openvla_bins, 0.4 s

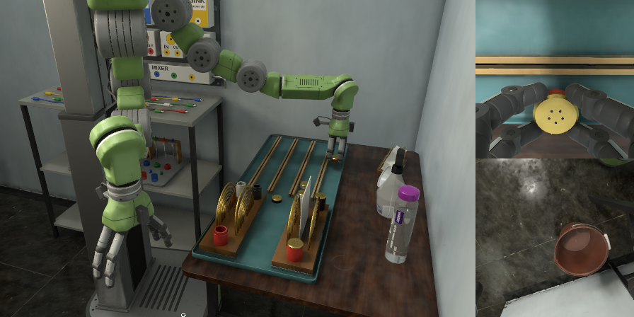R -207 197 820, 0 89 45, 61 -36 70, 126, tips 18 -74 147, 18 74 147, -18 74 147, -18 -74 147. L 352 -8 1463, 1 89 45, 35 -42 84, 13, tips 19 16 145, 18 -14 146, -18 -18 146, -18 19 146. Base. Camera 698, -1 -89 -45

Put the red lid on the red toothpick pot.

128 128 128 128 128 128 255 128 128 128 128 128 128 128 128 128 128 128 128 97 130 69 128 145 136 0 127 126 128 128 132 127 128 131 127 128 126 127 128 128 128
